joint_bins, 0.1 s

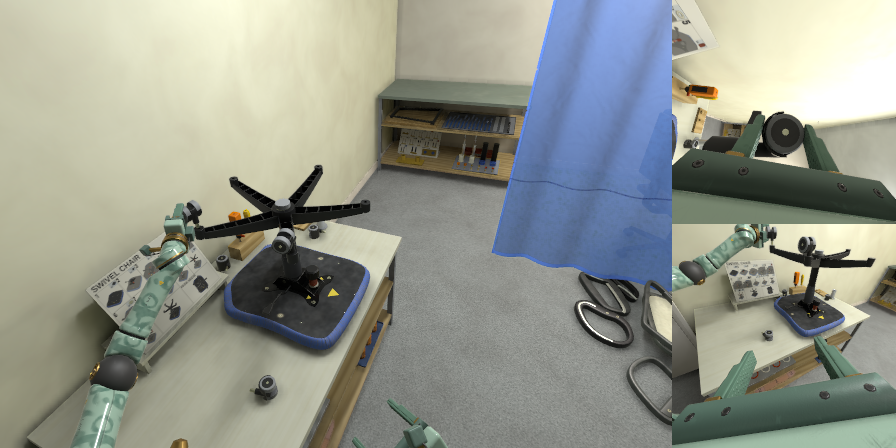R joints 82 71 -26 134 120 -64 8, 492 -170 1059, 51 78 -37, 86 -43 27, 81. L joints 106 41 -44 51 10 -48 145, 825 572 1151, 82 56 8, -1 -13 99, 53. Torso joints 129. Base. Camera 161 -268 1745, 74 35 -57, 40 -92 -5

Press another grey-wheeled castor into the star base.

128 128 128 128 128 128 128 188 127 128 128 129 127 128 129 99 128 128 128 128
